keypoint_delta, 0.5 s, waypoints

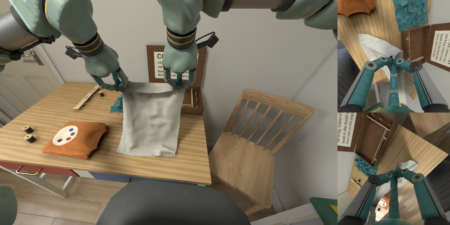R 34 207 369, 5 91 42, -10 42 -90, 0, tips 0 -4 147, 10 7 147, -6 4 147. L -178 229 393, 4 91 42, -25 -39 89, 2, tips 0 7 147, 8 -7 146, -9 -5 147. Base. Camera 553, 0 68 73, 100 0 0

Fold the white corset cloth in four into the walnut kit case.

R509566576500503499497510473t500519489i479486485m521487485 L508566575497504494500507480t500482490i480514486m521512485
